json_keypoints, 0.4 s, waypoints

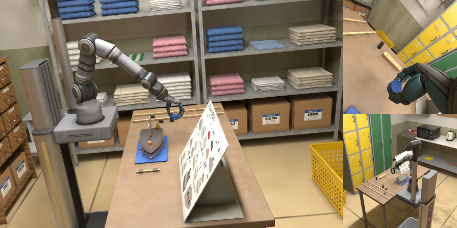R 502 -119 127, 0 0 -100, 100 0 0, 26, tips 12 17 104, 21 56 106, 6 57 105. Base. Camera 518 -1642 728, -2 93 -36, 100 -1 -9
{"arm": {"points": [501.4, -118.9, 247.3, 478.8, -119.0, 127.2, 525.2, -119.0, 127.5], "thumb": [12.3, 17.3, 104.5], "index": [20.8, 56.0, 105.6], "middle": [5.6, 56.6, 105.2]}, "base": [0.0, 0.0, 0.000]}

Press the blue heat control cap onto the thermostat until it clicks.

{"arm": {"points": [404.5, -189.3, 253.9, 388.8, -188.5, 133.9, 420.2, -188.8, 133.9], "thumb": [13.3, 24.1, 103.5], "index": [19.7, 51.6, 104.7], "middle": [5.5, 55.4, 104.8]}, "base": [0.0, 0.1, 0.000]}
